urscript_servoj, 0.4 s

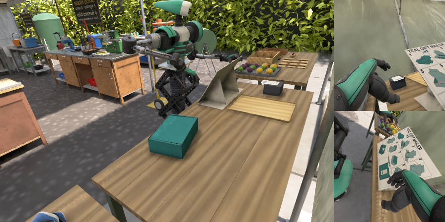R joints 79 106 -91 126 114 -48 -55, 330 -330 156, 0 0 -100, 50 87 0, 51, tips 15 14 124, 21 80 125, 4 80 125, -13 81 122, -27 83 109. L joints -27 28 15 121 122 -25 -67, 436 241 165, 62 -58 -53, -65 0 -76, 85, tips 15 2 124, 24 -97 126, 6 -98 125, -9 -40 66, -21 -39 60. Torso joints 287. Base. Camera 1019 -1387 618, -58 67 -46, 78 62 -9
servoj([1.3765, 1.8465, -1.5830, 2.1926, 1.9971, -0.8459, -0.9539]) # right
rq_move(119) # right
set_thumb([0.015, 0.014, 0.124]) # right
set_index([0.021, 0.080, 0.125]) # right
set_middle([0.004, 0.080, 0.125]) # right
set_ring([-0.013, 0.081, 0.122]) # right
set_little([-0.027, 0.083, 0.109]) # right
servoj([-0.4688, 0.4871, 0.2611, 2.1062, 2.1231, -0.4351, -1.1771]) # left
rq_move(30) # left
set_thumb([0.015, 0.002, 0.124]) # left
set_index([0.024, -0.097, 0.126]) # left
set_middle([0.006, -0.098, 0.125]) # left
set_ring([-0.009, -0.040, 0.066]) # left
set_little([-0.021, -0.039, 0.060]) # left
set_torso([0.287])
set_base([0.000, 0.000, 0.0000])

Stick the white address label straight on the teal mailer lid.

servoj([1.3758, 1.8455, -1.5841, 2.1919, 1.9968, -0.8446, -0.9544]) # right
rq_move(117) # right
set_middle([0.004, 0.081, 0.125]) # right
servoj([-0.2790, 0.5448, 0.1021, 1.9960, 2.0633, -0.3350, -1.1291]) # left
rq_move(61) # left
set_thumb([0.015, -0.003, 0.124]) # left
set_index([0.024, -0.091, 0.126]) # left
set_middle([0.006, -0.090, 0.125]) # left
